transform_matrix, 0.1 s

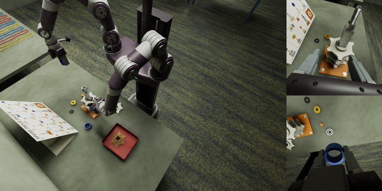R 324 -394 315, 0 1 -100, -3 -100 -1, 47. L 415 -91 187, 1 -82 -57, -100 -2 0, 72. Base. Camera 585 408 1001, -45 -27 -85, -57 82 4
right matrix: 1.000 -0.028 0.004 0.324 -0.028 -1.000 0.006 -0.394 0.004 -0.006 -1.000 0.315; gripper: 0.047
left matrix: 0.009 -1.000 0.014 0.415 -0.571 -0.016 -0.821 -0.091 0.821 -0.001 -0.571 0.187; gripper: 0.072
base: 0.000 0.000 0.000

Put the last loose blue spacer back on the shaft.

right matrix: 1.000 -0.028 0.003 0.325 -0.028 -1.000 0.007 -0.395 0.003 -0.007 -1.000 0.315; gripper: 0.037
left matrix: 0.049 -0.996 0.072 0.461 -0.570 -0.087 -0.817 -0.079 0.820 -0.001 -0.572 0.165
